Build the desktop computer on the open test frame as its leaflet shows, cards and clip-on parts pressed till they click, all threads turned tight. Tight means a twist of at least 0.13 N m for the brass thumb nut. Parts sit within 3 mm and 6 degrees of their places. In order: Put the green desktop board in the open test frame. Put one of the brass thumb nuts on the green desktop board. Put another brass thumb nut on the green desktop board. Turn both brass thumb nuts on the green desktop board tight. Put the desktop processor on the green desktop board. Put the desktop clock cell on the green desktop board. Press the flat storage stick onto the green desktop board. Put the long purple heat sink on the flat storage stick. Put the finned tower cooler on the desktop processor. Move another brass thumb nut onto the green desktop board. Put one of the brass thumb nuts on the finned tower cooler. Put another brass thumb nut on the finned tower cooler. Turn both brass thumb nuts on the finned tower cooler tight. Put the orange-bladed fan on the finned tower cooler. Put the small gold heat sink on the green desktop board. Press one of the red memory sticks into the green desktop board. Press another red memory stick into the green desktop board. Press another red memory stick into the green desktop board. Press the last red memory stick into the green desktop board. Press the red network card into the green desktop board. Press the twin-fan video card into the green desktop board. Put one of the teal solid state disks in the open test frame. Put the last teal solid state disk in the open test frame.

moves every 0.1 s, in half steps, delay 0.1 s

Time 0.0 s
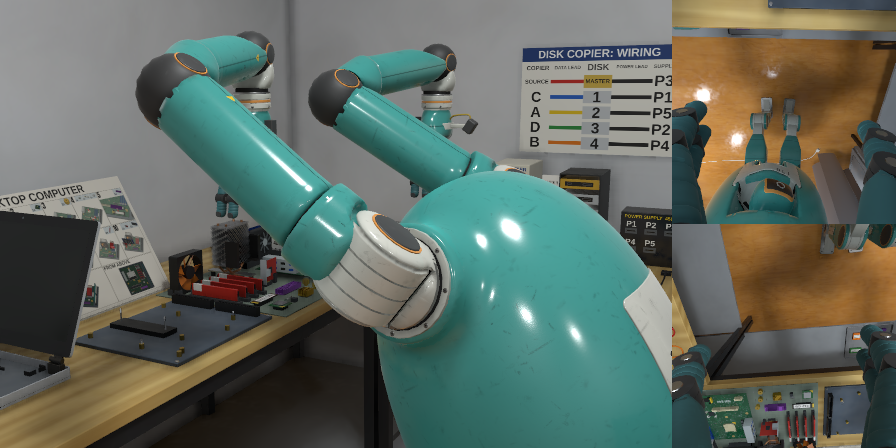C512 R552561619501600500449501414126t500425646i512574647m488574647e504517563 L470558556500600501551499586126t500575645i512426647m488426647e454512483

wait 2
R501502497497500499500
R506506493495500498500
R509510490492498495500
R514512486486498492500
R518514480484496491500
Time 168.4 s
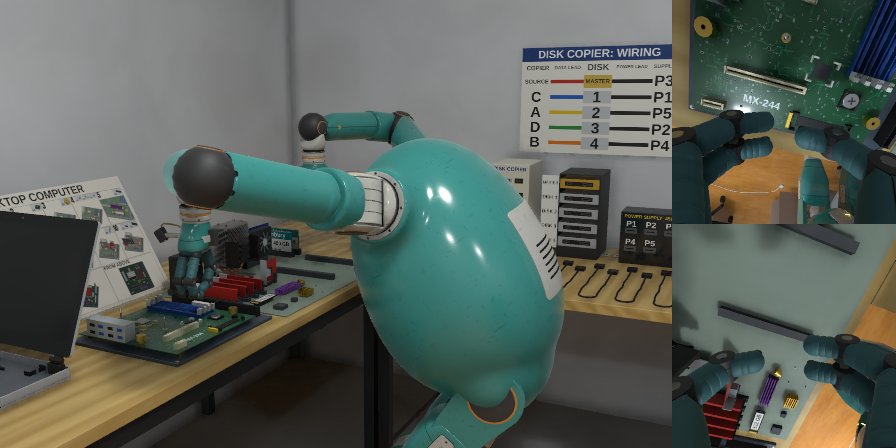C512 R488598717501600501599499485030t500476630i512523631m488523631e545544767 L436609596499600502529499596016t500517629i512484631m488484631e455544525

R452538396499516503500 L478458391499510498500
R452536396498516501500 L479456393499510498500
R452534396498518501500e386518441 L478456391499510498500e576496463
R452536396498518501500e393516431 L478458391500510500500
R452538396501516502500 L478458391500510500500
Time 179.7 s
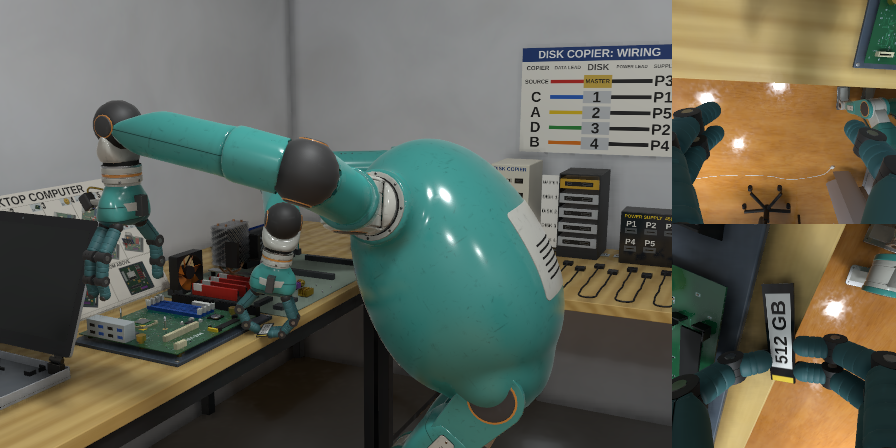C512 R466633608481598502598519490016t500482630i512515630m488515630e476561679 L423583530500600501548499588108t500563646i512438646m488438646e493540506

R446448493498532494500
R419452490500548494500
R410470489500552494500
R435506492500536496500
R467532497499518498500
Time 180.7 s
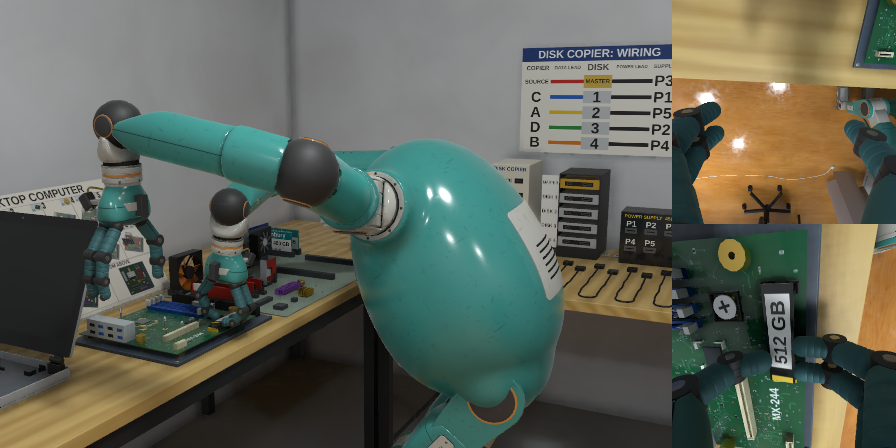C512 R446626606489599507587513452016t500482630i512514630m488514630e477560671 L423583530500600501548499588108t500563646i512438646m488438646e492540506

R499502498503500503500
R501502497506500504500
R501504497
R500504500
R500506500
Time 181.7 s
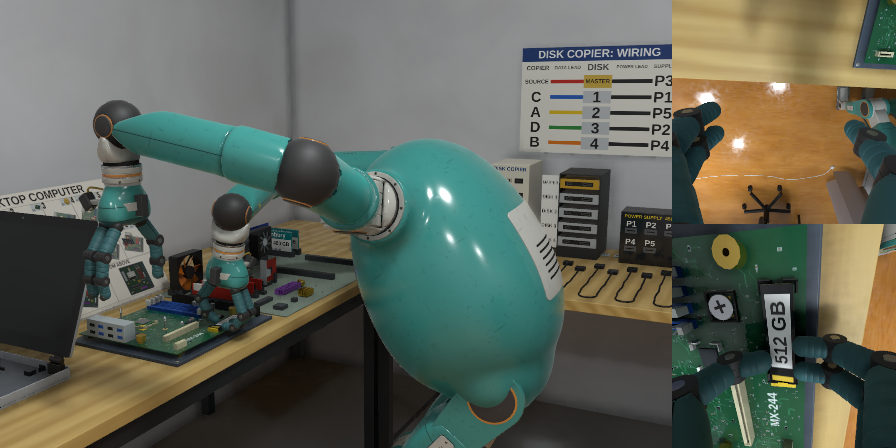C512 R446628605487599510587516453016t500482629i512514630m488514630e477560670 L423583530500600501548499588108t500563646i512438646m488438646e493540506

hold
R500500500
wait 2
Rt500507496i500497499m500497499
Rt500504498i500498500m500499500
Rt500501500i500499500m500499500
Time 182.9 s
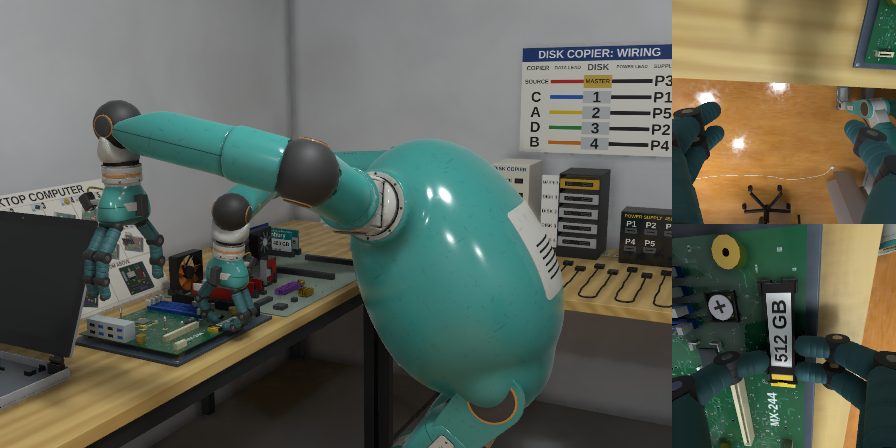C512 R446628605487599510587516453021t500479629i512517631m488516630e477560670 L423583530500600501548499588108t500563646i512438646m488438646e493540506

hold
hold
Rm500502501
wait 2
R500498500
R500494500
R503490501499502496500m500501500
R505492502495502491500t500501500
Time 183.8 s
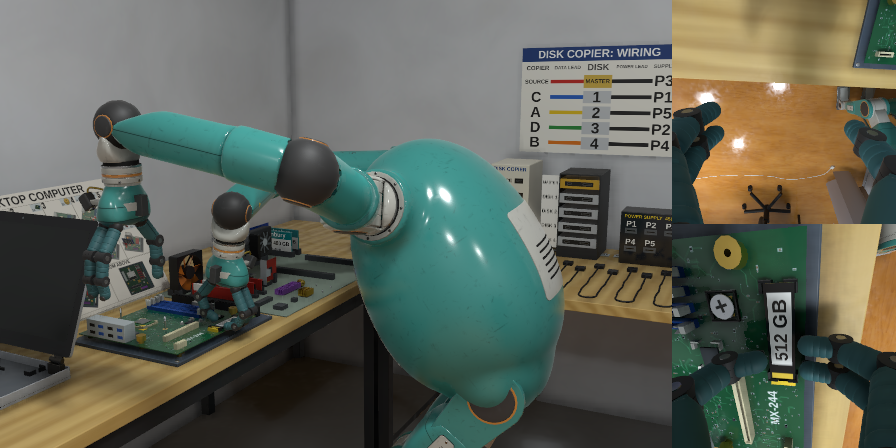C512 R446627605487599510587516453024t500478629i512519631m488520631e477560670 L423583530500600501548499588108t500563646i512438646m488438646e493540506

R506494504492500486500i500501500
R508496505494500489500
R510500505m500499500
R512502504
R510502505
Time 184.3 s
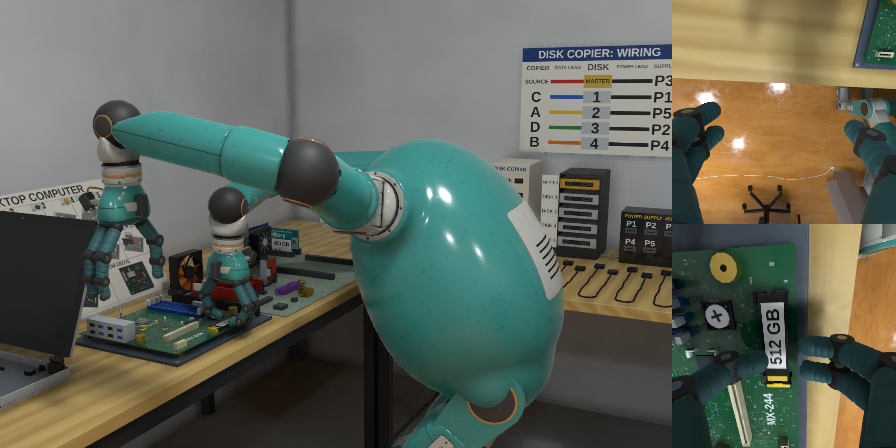C512 R448626607494600506587508452024t500479629i512519631m488519631e477561673 L423583530500600501548499588108t500563646i512438646m488438646e493540506

R510500505
R508502503
R504504500
R502508499
R500510500
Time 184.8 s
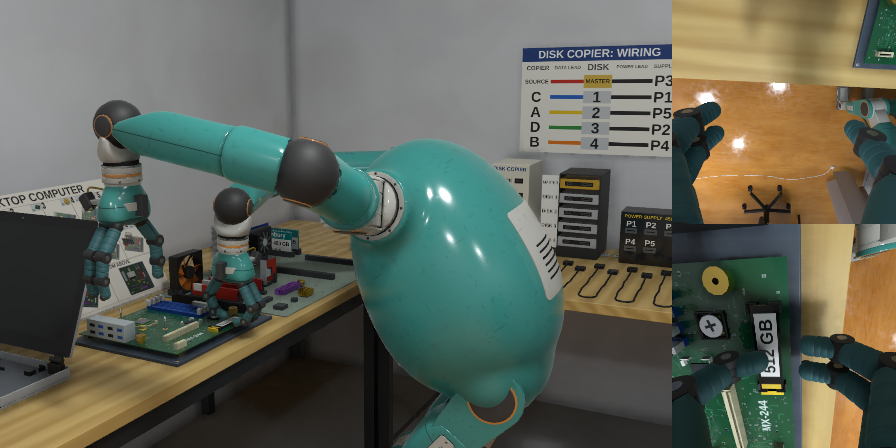C512 R450626607494600506587508451023t500479629i512519631m488519631e476561674 L423583530500600501548499588108t500563646i512438646m488438646e493540506

R500510500
R500510500
R502512499
R502514499
R502516499t500499503
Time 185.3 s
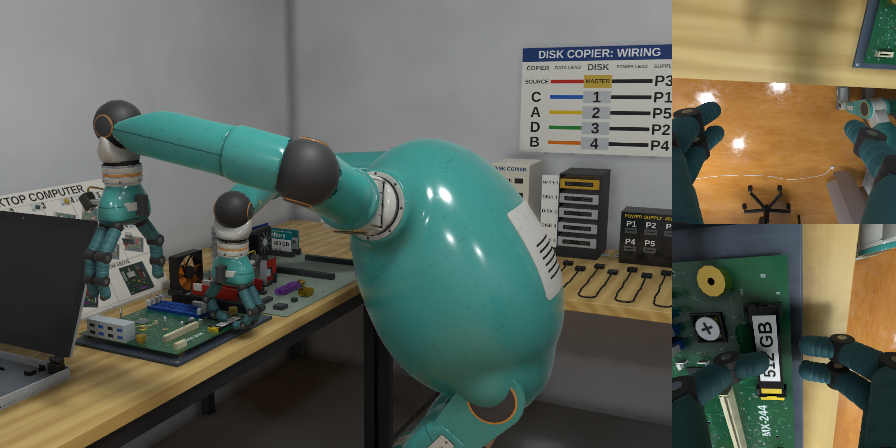C512 R450628607494600506587508451023t500480627i512519631m488519631e476562674 L423583530500600501548499588108t500563646i512438646m488438646e492540506

hold
R504512499t500499505
R504506499t500498505
R504502499t500498506
R504500499
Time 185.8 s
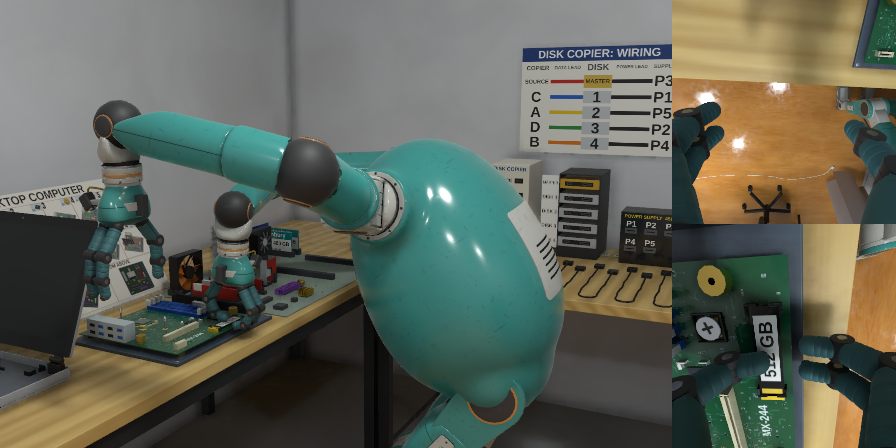C512 R450628607494600506587508451022t500480628i512519631m488519631e476562674 L423583530500600501548499588108t500563646i512438646m488438646e492540506

R502498499
R502498499
R500500500t500498503
Rt500498502
Rt500498501
Rt500498500
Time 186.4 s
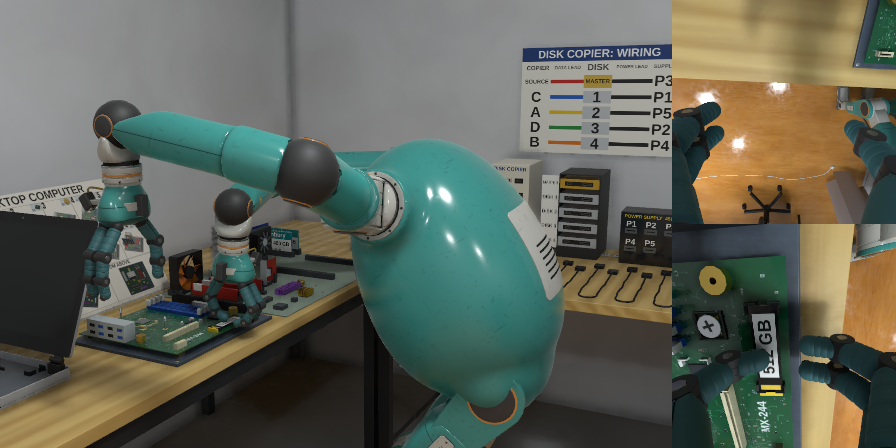C512 R450627607494600506587508451023t500479631i512519631m488519631e476561674 L423583530500600501548499588108t500563646i512438646m488438646e493540506

hold
R500508500t500498500
R500512500t500499500
R500514500t500499500
R500516500
R502520499
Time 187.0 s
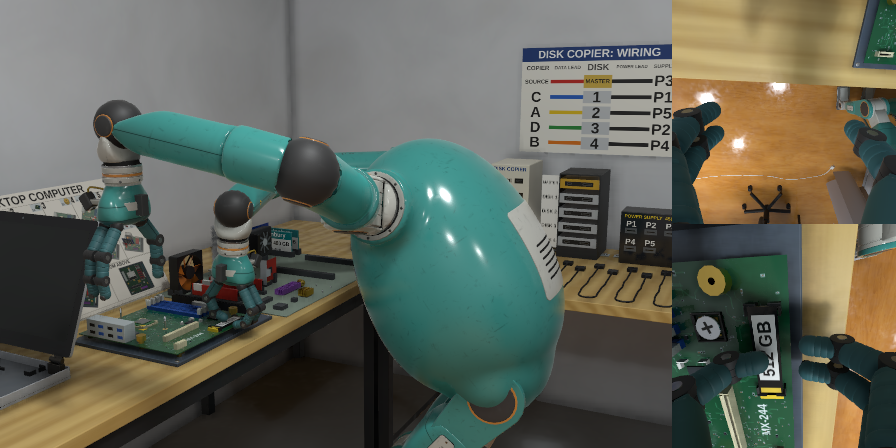C512 R450628607494600506587508451023t500480628i512519631m488519631e476561674 L423583530500600501548499588108t500563646i512438646m488438646e493540506

R502522499t500498503
R504524499
R504524499t500497506
hold
R504520499
R497502499500500500500t500496508
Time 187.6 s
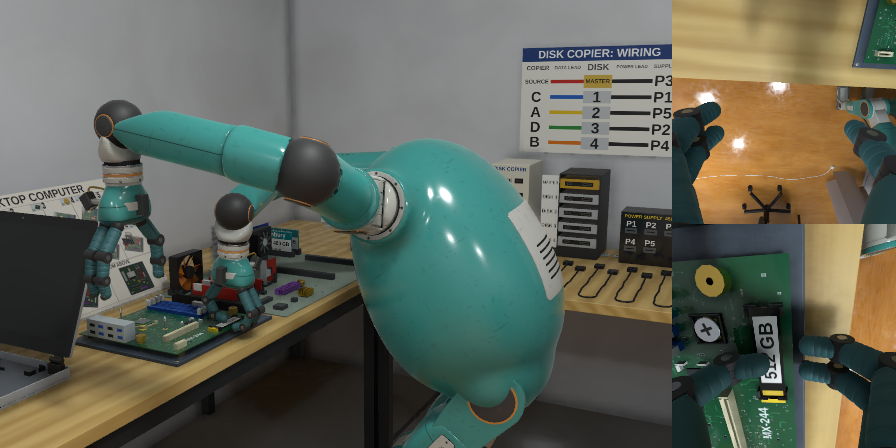C512 R450629607493600506587509451022t500480625i512519631m488519631e476562674 L423583530500600501548499588108t500563646i512438646m488438646e492540506

hold
Rt500495508
R500508500
Rt500494507
Rt500493506
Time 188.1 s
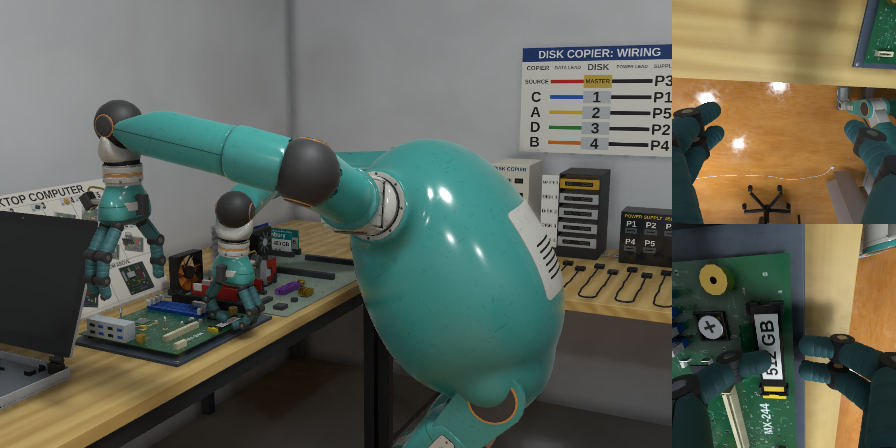C512 R449628607492599506587510451021t500481629i512519631m488519631e476561674 L423583530500600501548499588108t500563646i512438646m488438646e493540506

R498502501t500487506i500505500m500505500
R498484501t500486505
R502470516t500486504
R512464544499500496500t500496499
R520470576t500504496
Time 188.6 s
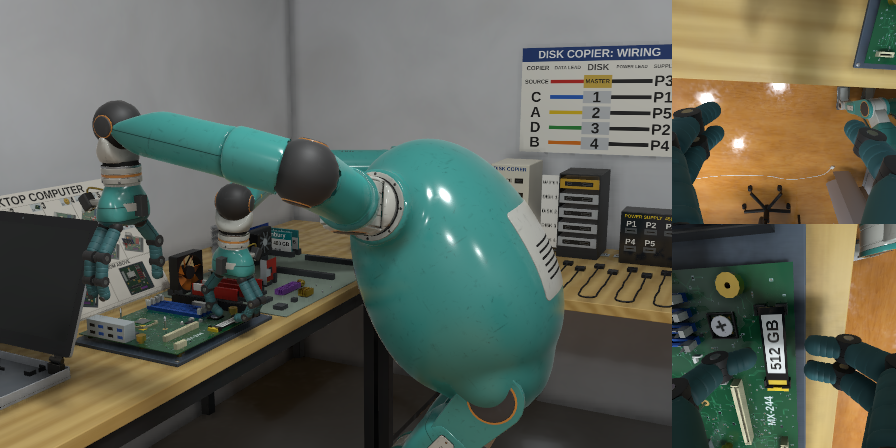C512 R450623610493600506587509451039t500468635i512524631m488524631e476559676 L423583530500600501548499588108t500563646i512438646m488438646e492540506

R526480597496500495500t500506496
R530488608496498495500t500505497
R532494612498498494500
R532498612500500494500
R532502612498500494500
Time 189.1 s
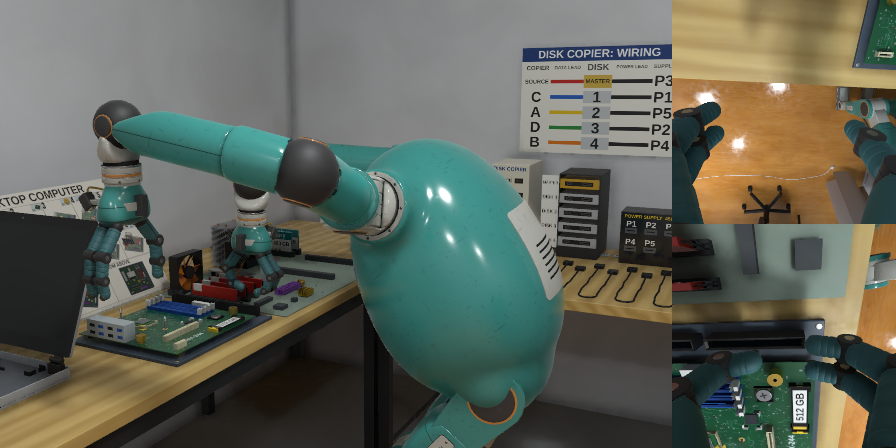C512 R458619637496600503587505452033t500474630i512524631m488524631e477557704 L423583530500600501548499588108t500563646i512438646m488438646e493540506

R532506612498500494500
R532512612498500494500
R531514604498498494500
R526514586
R518512559
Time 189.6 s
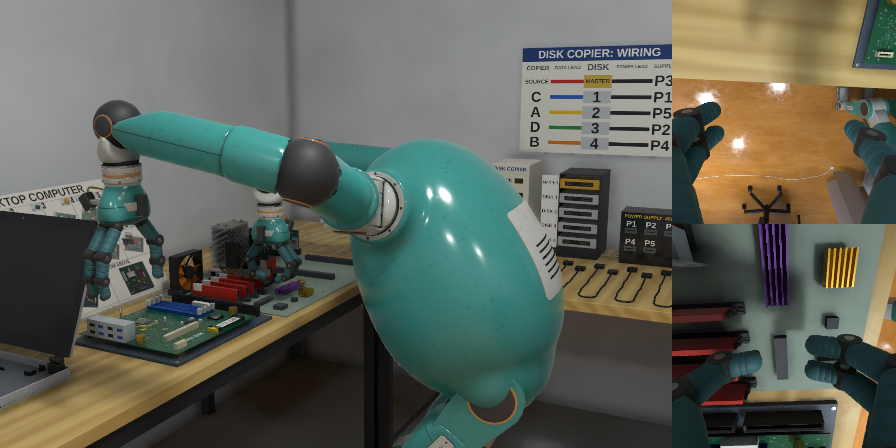C512 R466622666500600500588500452033t500474630i512524631m488524631e489559734 L423583530500600501548499588108t500563646i512438646m488438646e493540506

R508506527501500497500
R500502506
hold
hold
R511510517
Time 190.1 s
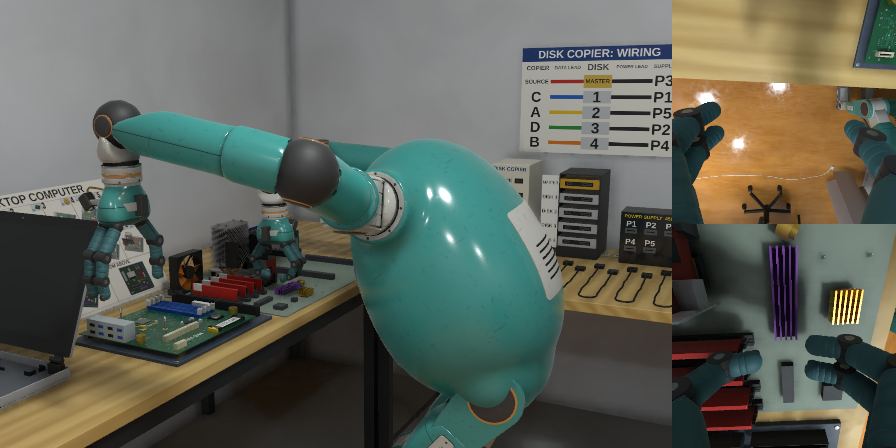C512 R468623671501600500588499452033t500474630i512524631m488524631e493560741 L423583530500600501548499588108t500563646i512438646m488438646e493540506

R522520535499502503500
R519532529
R509536514e511512511
R501524504e503506503
hold
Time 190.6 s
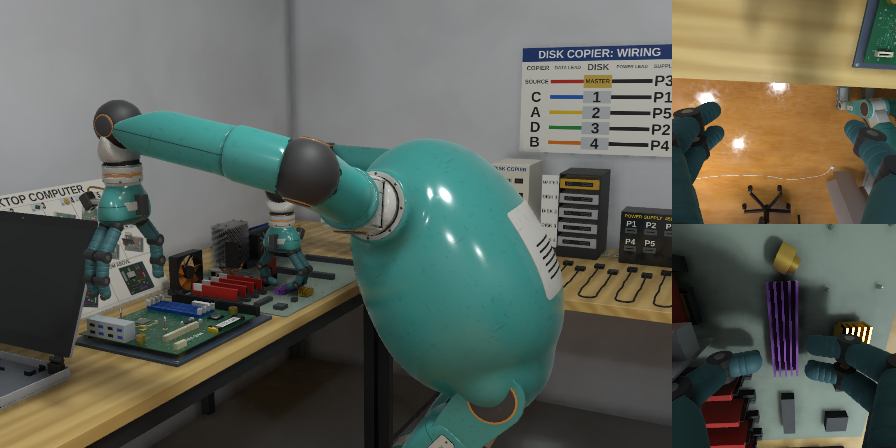C512 R471630677500600500587500452033t500474630i512524631m488524631e498563746 L423583530500600501548499588108t500563646i512438646m488438646e493539506

hold
hold
R499500498t500504500i500495500m500495500
hold
Rt500504500i500495500m500495500
Rt500503500i500495500m500495500
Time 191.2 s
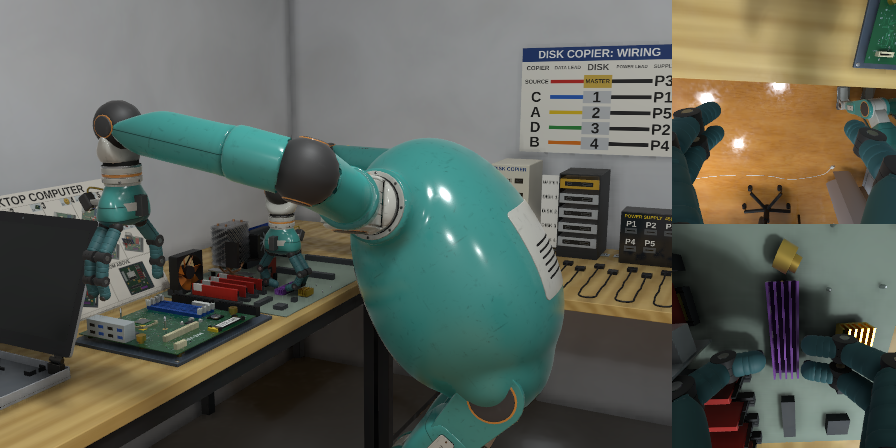C512 R471630676500600500587500452025t500478630i512520631m488520631e498563745 L423583530500600501548499588108t500563646i512438646m488438646e493539506

Rt500503500i500495500m500495500
Rt500503500i500495500m500495500
Rt500504500i500495500m500495500
Rt500499500i500499500m500494500
Rt500503497i500497498m500497498
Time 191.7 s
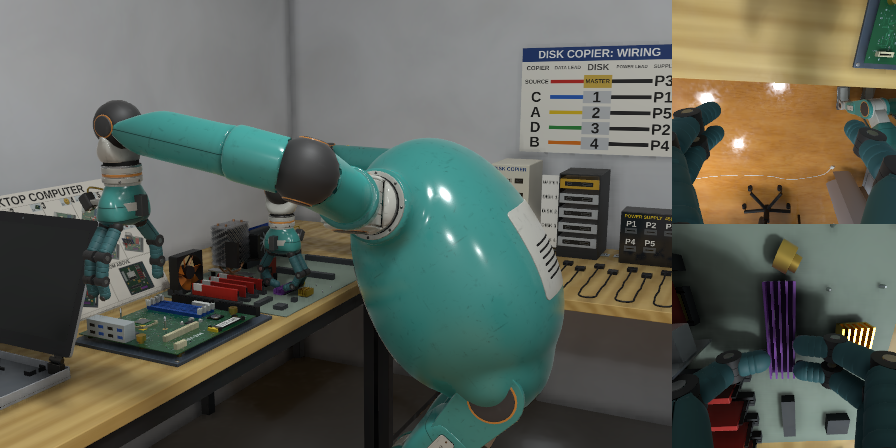C512 R471630676500600500588500452017t500481631i512515631m488514632e498563745 L423583530500600501548499588108t500563646i512438646m488438646e493539506

hold
R500494500t500505498i500496499m500497498
R500482500
R494468485t500505498i500496499
R484462457t500506497i500495498m500495498
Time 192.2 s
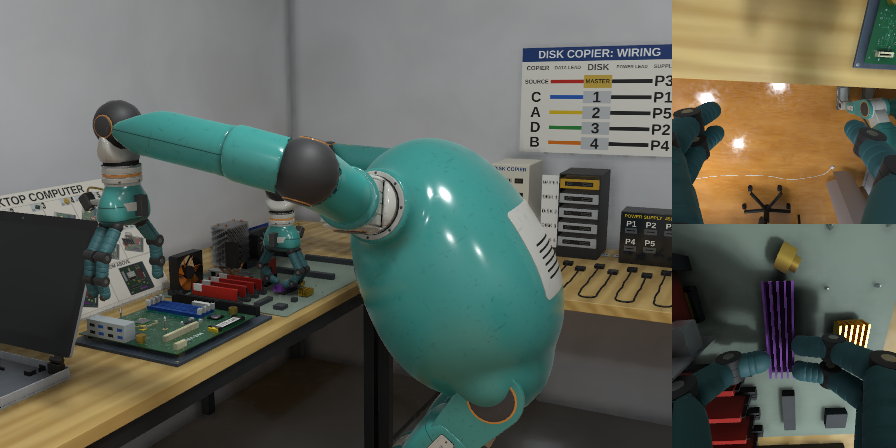C512 R471627676500600500587500451016t500481630i512514631m488514631e498562746 L423583530500600501548499588108t500563646i512438646m488438646e493539506

R473464429
R467474406t500507496m500494497
R462484394t500508496i500494497
R461488391
R461490391
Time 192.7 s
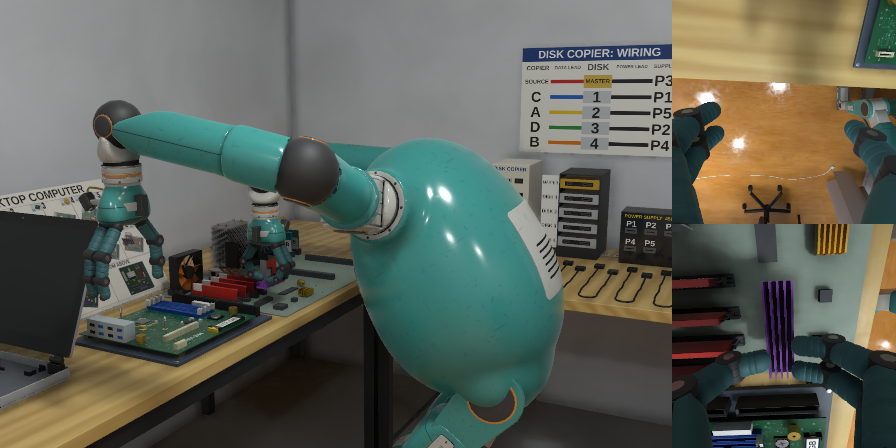C512 R463620654501600500587499452016t500481630i512514631m488513631e485559728 L423583530500600501548499588108t500563646i512438646m488438646e493539506

R460492389t500509495i500493496m500493496
R458494390
R459494391t500510495i500492496m500492496
R461496391t500511494
R460498389
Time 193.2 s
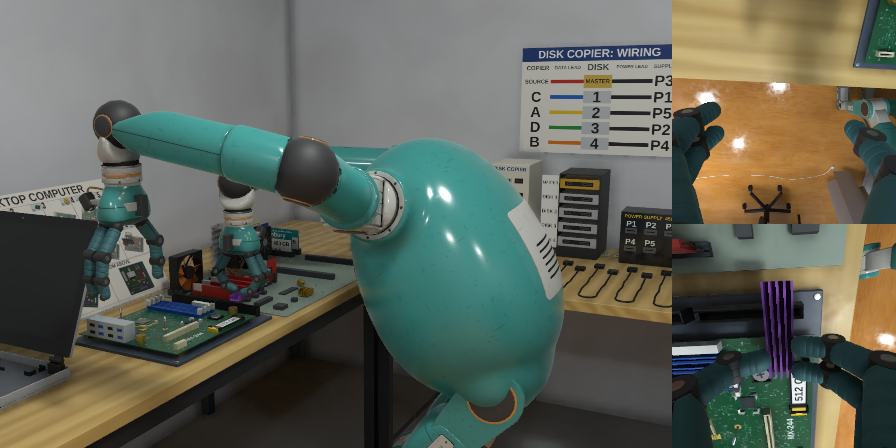C512 R451618621501600500587499452016t500481630i512514631m488513631e475558691 L423583530500600501548499588108t500563646i512438646m488438646e493539506

R467512406t500512493i500491495m500491495
R475530434
R485532465
R493516488t500514492i500490495m500490495
R497504499
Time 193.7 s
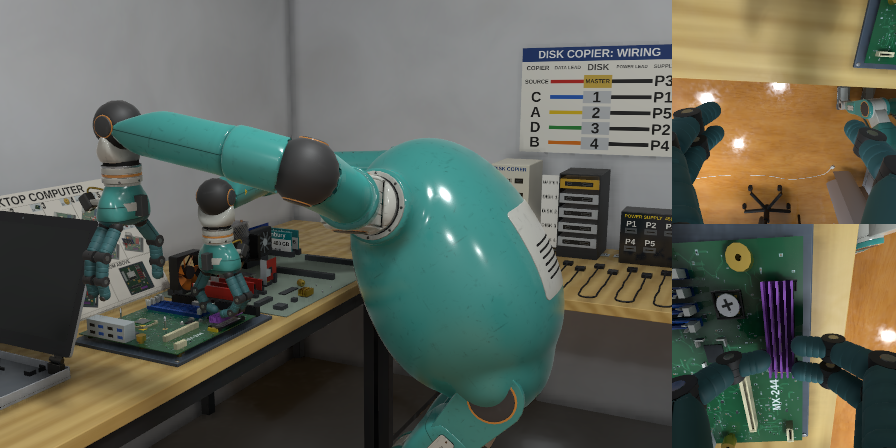C512 R445623606500600500587500451016t500481630i512514631m488513631e477561673 L423583530500600501548499588108t500563646i512438646m488438646e493539506

Rt500515491i500489494m500489494
hold
R500500500500498500500
R503500497502498499500t500516490i500488493m500488493
R503502497
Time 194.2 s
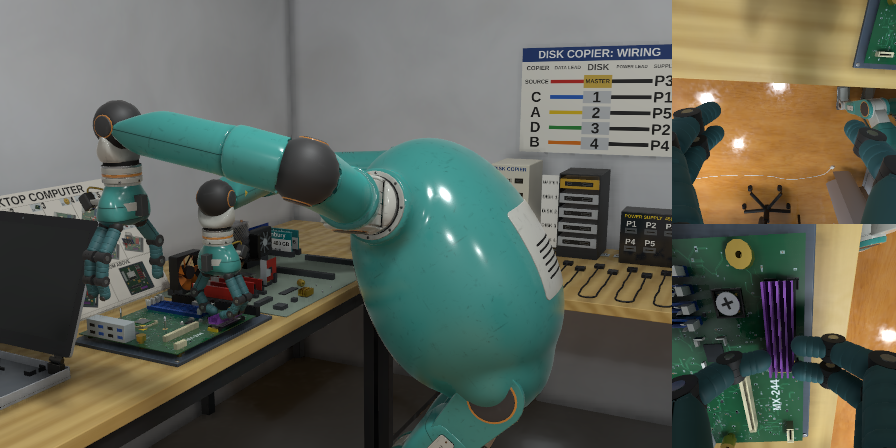C512 R445623605500600500588500452016t500481631i512514631m488513631e477561673 L423583530500600501548499588108t500563646i512438646m488438646e493539506

R501504497
R500506500t500517489i500487493m500486493
R500506500
R500506500t500518488i500486492m500486492
R500506500
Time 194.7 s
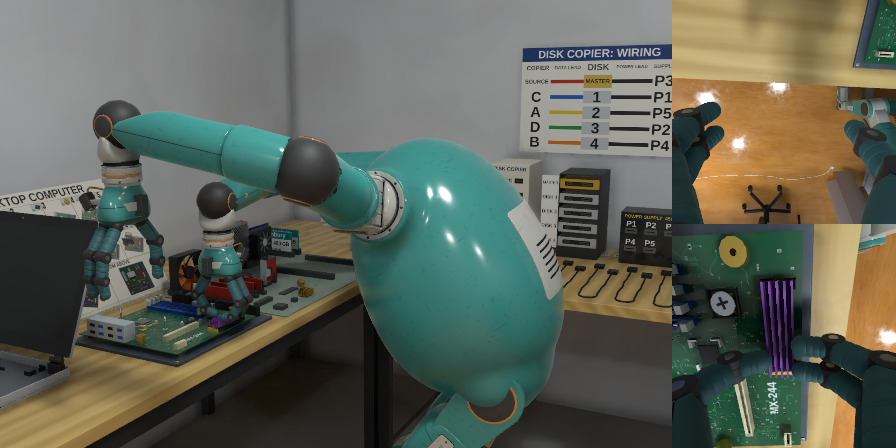C512 R446624605500600501588500452015t500481631i512514631m488513631e477561672 L423583530500600501548499588108t500563646i512438646m488438646e493539506

R500508500t500519487i500485491m500485491
R500498500
hold
hold
hold
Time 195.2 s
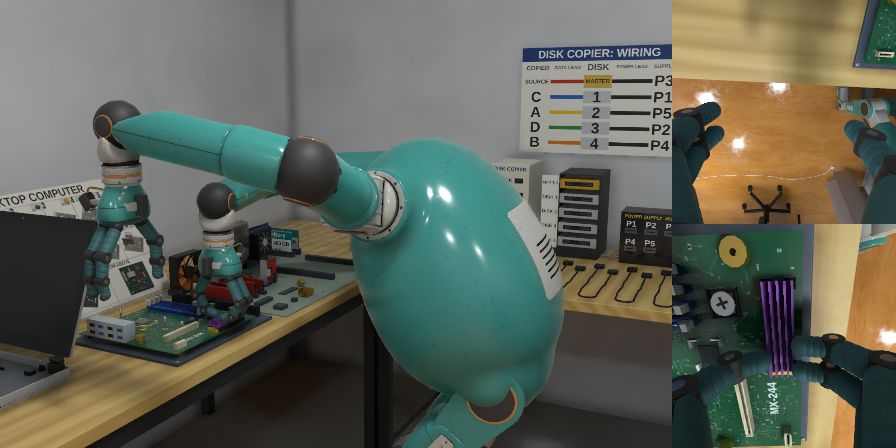C512 R446624605500600501588500452015t500481631i512514631m488514631e477561672 L423583530500600501548499588108t500563646i512438646m488438646e493539506

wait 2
R500502500
R500506500
R500510500
R500514500
R500518500
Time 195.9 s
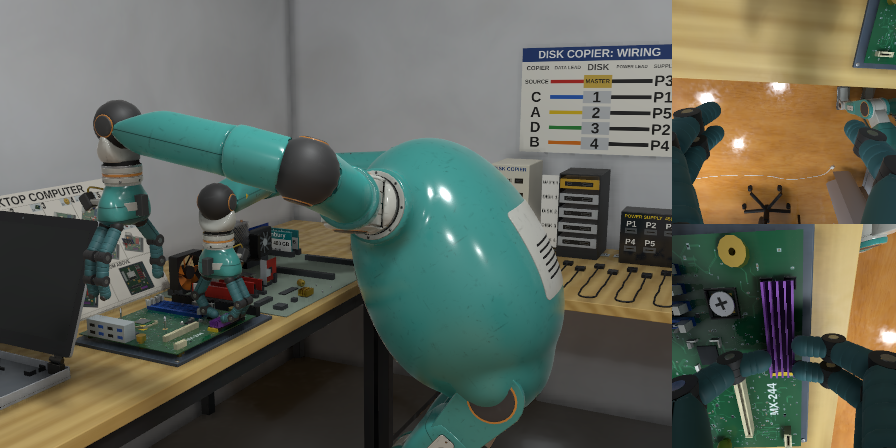C512 R446624605500600501588501452016t500481630i512514631m488514631e477562672 L423583530500600501548499588108t500563646i512438646m488438646e493539506

R500520500501498497500
R500524500
R500526500499500498500
R497500499500500500500
hold
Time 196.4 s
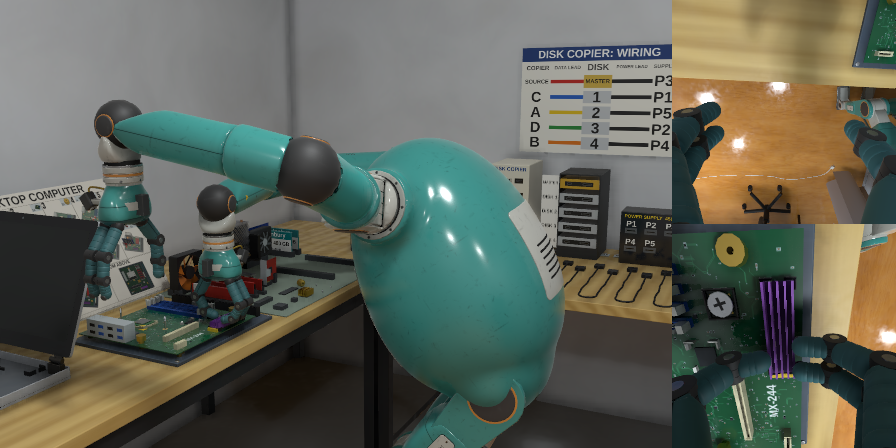C512 R446625605500600501588500452016t500481630i512514631m488514631e477562672 L423583530500600501548499588108t500563646i512438646m488438646e493539506

hold
hold
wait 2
R500500500
hold
hold
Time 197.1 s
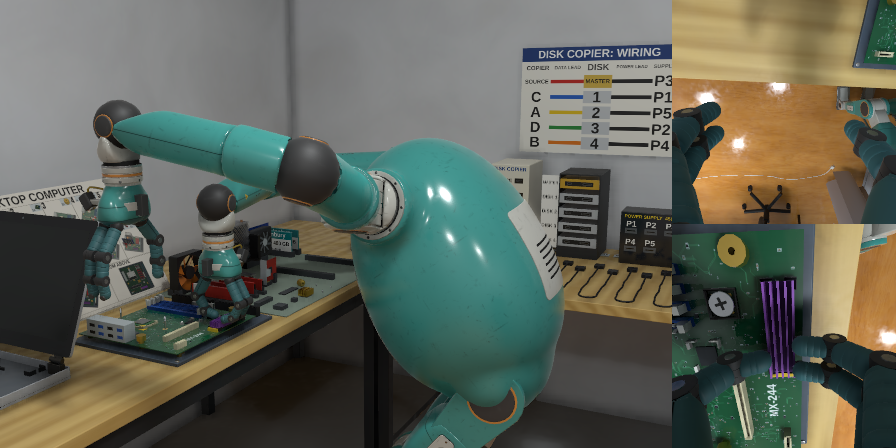C512 R445625605500600501588500452016t500482630i512514631m488514631e477562672 L423583530500600501548499588108t500563646i512438646m488438646e493539506

hold
Rt500516490i500486492m500486492 L503500531
Rt500507496i500494497m500494497 L506502566
Rt500499500i500501500m500501500 L509502591
R498498501t500498500i500502500m500502500 L510502601
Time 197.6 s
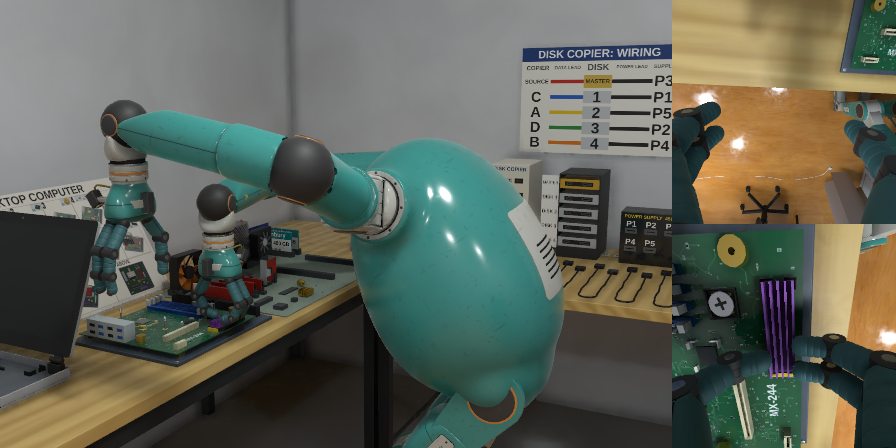C512 R446625605500600501588500453016t500481630i512514631m488514631e477562672 L424584540500600501548499588108t500563646i512438646m488438646e491539507

R498486501t500497500i500504500m500504500 L510502605500500500500
R502472506500496500500t500495500i500505500m500505500 L510502607
R512464532500486500500t500495500i500507500m500507500 L510504607
R523464562500474500500 L510504607
R533468588500466500500t500499500 L510504607
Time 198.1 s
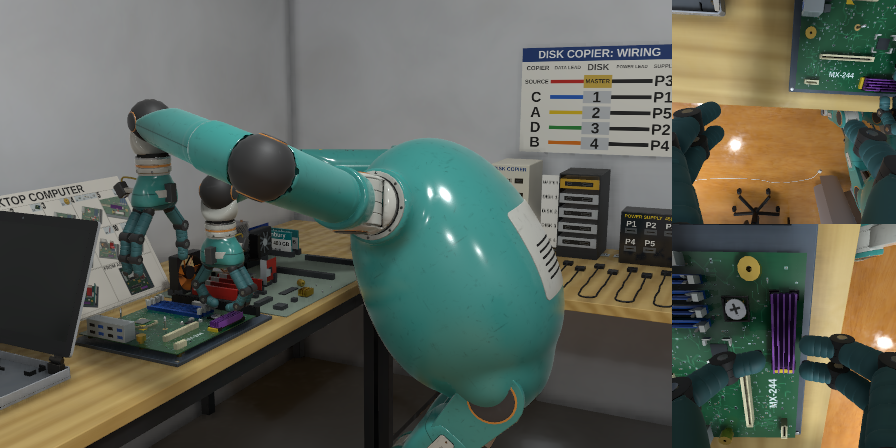C512 R447619609500600501591501459028t500476630i512521631m488521631e476559675 L427584568500600501548499588108t500563646i512438646m488438646e477538512

R539472603499458498500 L510504607
R540474607499454498500 L510504607501500502500
R543476608501454497500 L510504607e426496564
R543476608501456497500 L510502607e429494572
R542476610501454497500 L509500608
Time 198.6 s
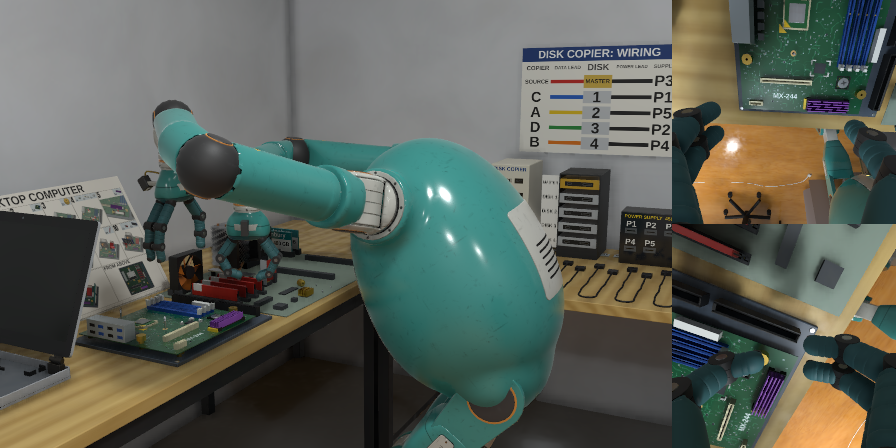C512 R458611637500600501600500497030t500476630i512523631m488523631e477555705 L430585597500600500548500588108t500563646i512438646m488438646e456539525

R541476609501454497500 L510504605
R541476609499454498500 L510504605
R541478609500454500500 L510504607
R543478608502456499500 L510504607e458494599
R543476608501456497500 L512504606
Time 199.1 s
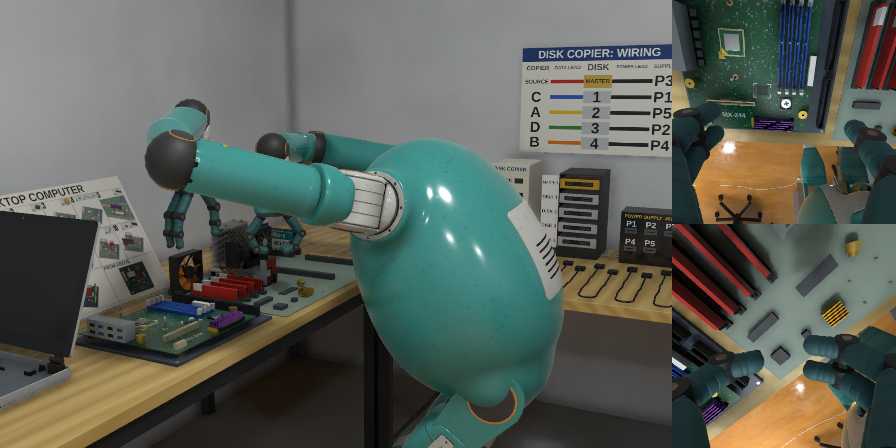C512 R469605666499600500592501539030t500476630i512523631m488523631e489554734 L432586626500600500548500588108t500563646i512438646m488438646e439540550

R541476609501454497500 L512502606
R540478607501454497500 L512504606
R540476607500456500500 L510504607
R542476606500456500500e612486565 L512504605
R542476606502454499500e617482554 L512502605500502500500
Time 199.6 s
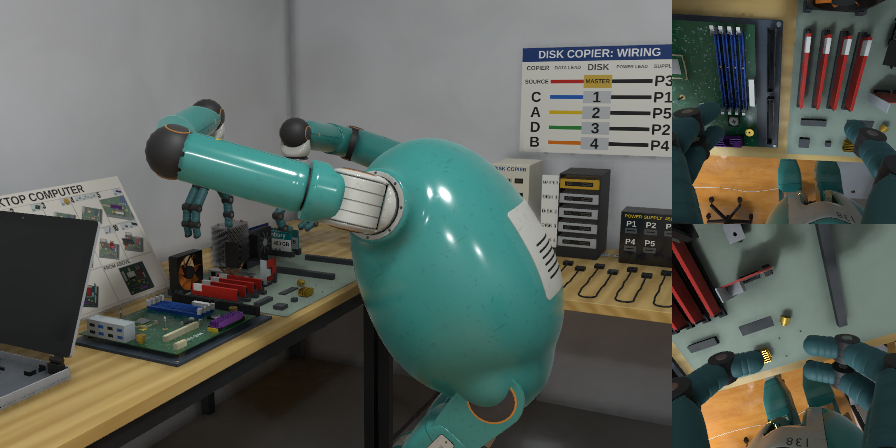C512 R480598695500600500569500573030t500476630i512523631m488523631e514552757 L435587655500600500548500588108t500563646i512438646m488438646e432539578

R542476606501454497500e621482544 L512502606
R541478609499454498500 L512504606
R541478609500454500500 L512506606502500499500
R542476606502454499500 L512508605
R542476606502454499500 L512514605
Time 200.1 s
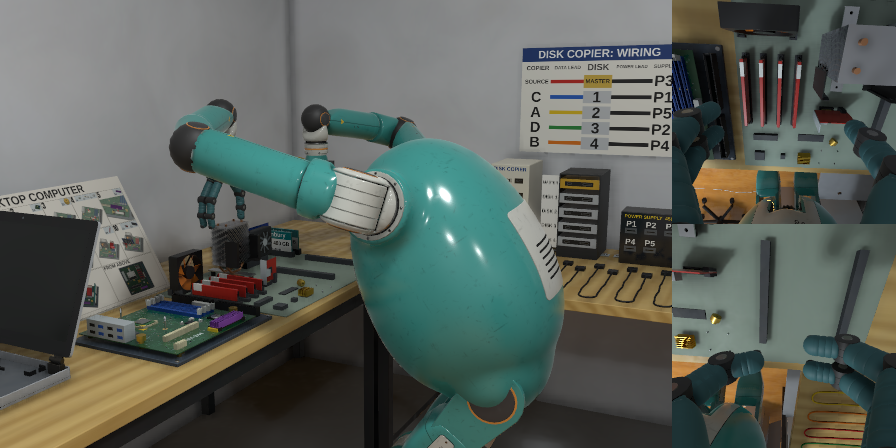C512 R491592725500600500533500595030t500476630i512523631m488523631e547548768 L438588684501600499548500587108t500563646i512438646m488438646e436540607

R540476605500454500500 L510516601
R534480590500460500500 L509516586
R526484569500468500500 L508514567
R515490539502482499500 L503510537
R505498513 L500504511500500500500
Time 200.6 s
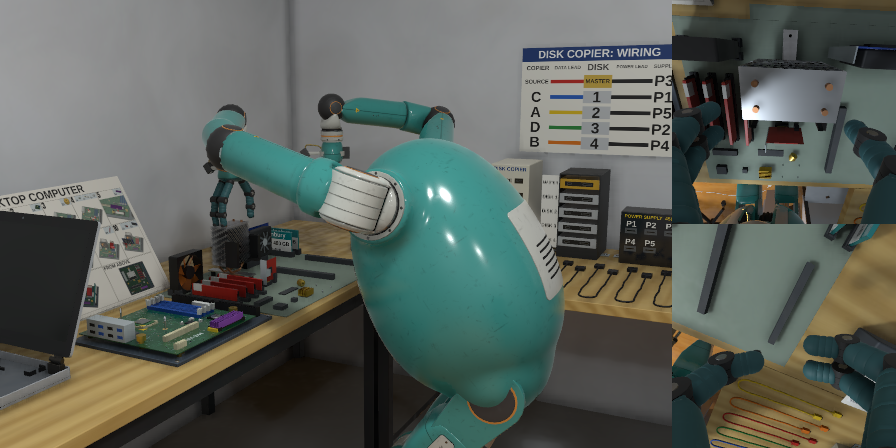C512 R501587748500600499498501600030t500476630i512523631m488523631e571541765 L441592706500600500549500587108t500563646i512438646m488438646e449543632

hold
hold
hold
Rt500495506i500506506m500506506
Rt500479515i500522514m500522514
Rt500462516i500539515m500539515
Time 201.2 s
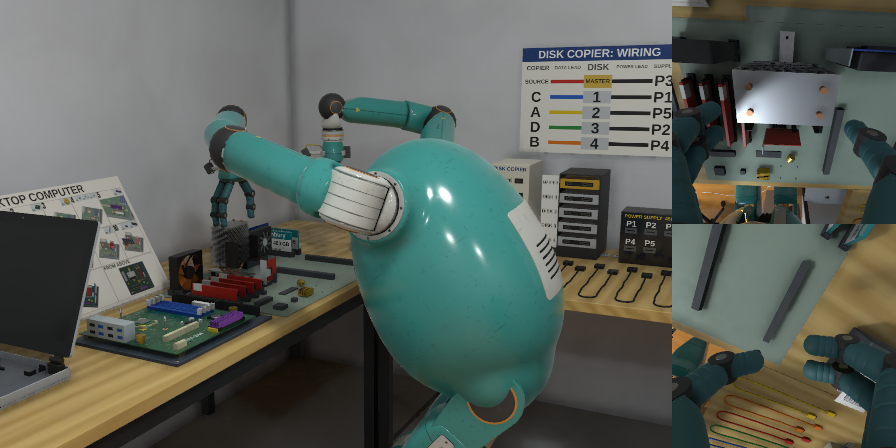C512 R501587749500600500497500600033t500474631i512524633m488524633e572540765 L441592707500600499549500587108t500563646i512438646m488438646e450543634

Rt500461509i500542508m500542508
hold
Rt500485498i500513499m500514499
hold
hold
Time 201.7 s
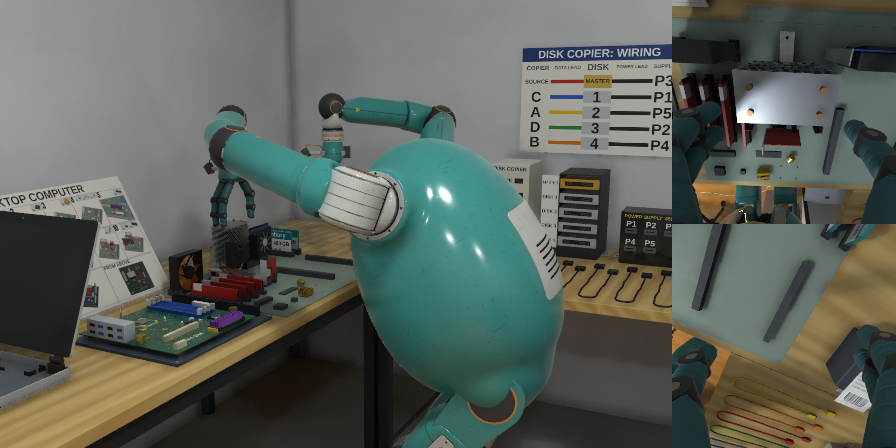C512 R501587749500600500497500600126t500429646i512573647m488573647e572540765 L441592707500600500549500587108t500563646i512438646m488438646e450543633

Rt500504500i500496500m500495500 L483512511501500502500
Rt500513500i500488500m500488500 L467524519503500503500
Ri500489500m500489500 L474536516
Rt500509499i500490499m500490499 L488536509
Rt500506500i500490500m500489500 L497524503
